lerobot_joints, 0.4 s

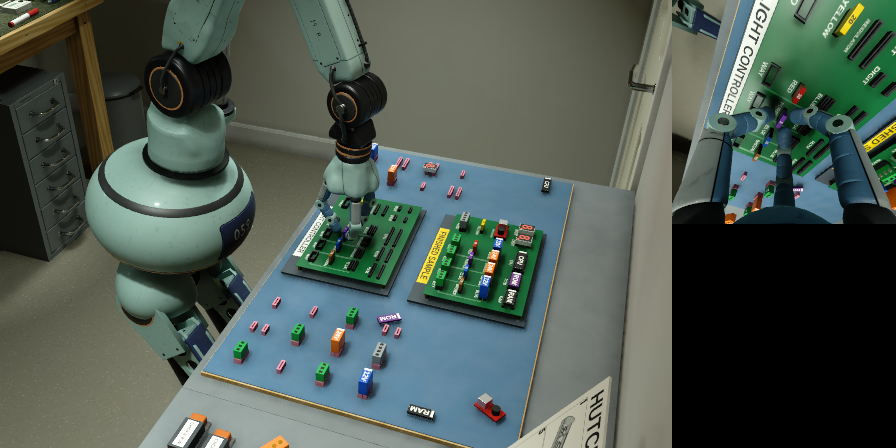R joints 12 12 132 2 30 -16, 310 -73 912, -5 0 -100, 100 2 -5, 19, tips 0 -20 146, 14 8 145, -13 9 145. Torso joints 269. Base. Camera 677 -1129 1684, -29 78 -56, 94 35 1
{"j1.pos": 12.2, "j2.pos": 12.0, "j3.pos": 132.5, "j4.pos": 2.5, "j5.pos": 30.1, "j6.pos": -15.5, "grip.pos": 13, "thumb_x.pos": 0.0, "thumb_y.pos": -20.0, "thumb_z.pos": 145.8, "index_x.pos": 13.6, "index_y.pos": 8.5, "index_z.pos": 145.2, "middle_x.pos": -13.4, "middle_y.pos": 8.6, "middle_z.pos": 144.7, "t1.pos": 269.0, "forward.pos": 0.0, "left.pos": 0.0, "turn_left.pos": 0.0}

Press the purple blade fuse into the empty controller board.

{"j1.pos": 12.2, "j2.pos": 10.8, "j3.pos": 132.3, "j4.pos": 2.4, "j5.pos": 31.6, "j6.pos": -15.4, "grip.pos": 17, "thumb_x.pos": 0.0, "thumb_y.pos": -20.2, "thumb_z.pos": 146.7, "index_x.pos": 17.5, "index_y.pos": 9.9, "index_z.pos": 146.5, "middle_x.pos": -16.3, "middle_y.pos": 9.8, "middle_z.pos": 145.6, "t1.pos": 269.1, "forward.pos": 0.0, "left.pos": 0.2, "turn_left.pos": 0.0}
